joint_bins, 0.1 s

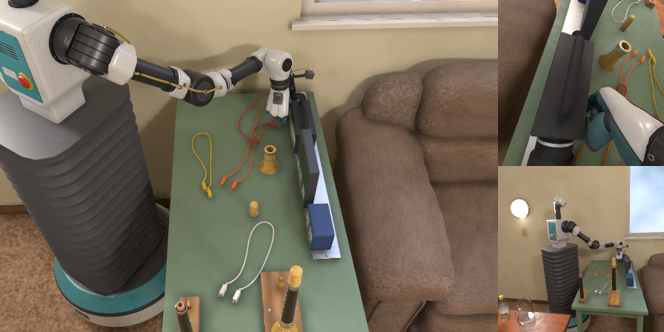R joints 40 20 46 2 -94 155, 513 -481 800, 44 -5 -90, -87 -25 -41, 0, tips 14 43 105, 19 51 107, 7 45 63, -10 43 56, -22 41 51. Torso joints 380. Base. Camera -580 -967 1922, 56 33 -76, 52 -86 1

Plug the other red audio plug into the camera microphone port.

128 128 129 128 128 128 0 127 125 132 127 131 132 128 129 127 128 129 127 128 129 128 128 128 128 128
